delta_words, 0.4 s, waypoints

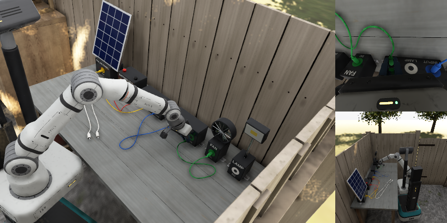R 192 932 902, 44 88 15, -68 22 70, 13. Base. Camera 986, 7 65 76, 99 -11 0

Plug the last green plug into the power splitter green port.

R right 12 away 11 tipaway 0 close 13 B500500500
